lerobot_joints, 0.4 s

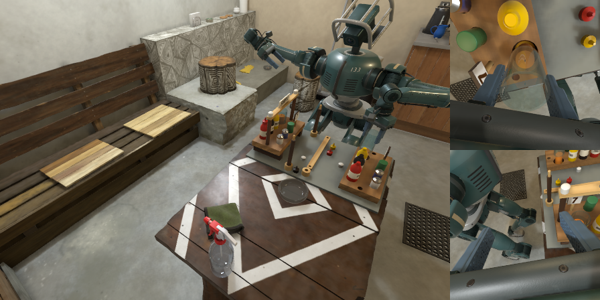R joints 131 76 -105 101 -20 96 -66, 325 -257 340, -25 79 -57, 95 30 0, 92. L joints 118 70 -106 123 -77 94 -148, 361 292 152, 0 1 -100, -33 -94 -1, 55. Torso joints 242. Base. Camera 1406 485 784, -52 -58 -63, -73 68 -3
{"right_j1.pos": 130.9, "right_j2.pos": 76.4, "right_j3.pos": -104.8, "right_j4.pos": 101.1, "right_j5.pos": -20.3, "right_j6.pos": 95.9, "right_j7.pos": -66.4, "right_grip.pos": 84, "left_j1.pos": 117.9, "left_j2.pos": 70.0, "left_j3.pos": -105.7, "left_j4.pos": 122.8, "left_j5.pos": -76.5, "left_j6.pos": 94.4, "left_j7.pos": -147.6, "left_grip.pos": 50, "t1.pos": 241.6, "forward.pos": 0.0, "left.pos": 0.0, "turn_left.pos": 0.0}

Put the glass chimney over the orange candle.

{"right_j1.pos": 130.9, "right_j2.pos": 76.4, "right_j3.pos": -104.9, "right_j4.pos": 101.1, "right_j5.pos": -20.3, "right_j6.pos": 95.9, "right_j7.pos": -66.4, "right_grip.pos": 84, "left_j1.pos": 114.3, "left_j2.pos": 70.7, "left_j3.pos": -107.2, "left_j4.pos": 124.1, "left_j5.pos": -80.4, "left_j6.pos": 90.9, "left_j7.pos": -147.4, "left_grip.pos": 44, "t1.pos": 241.7, "forward.pos": 0.0, "left.pos": -0.2, "turn_left.pos": 0.0}
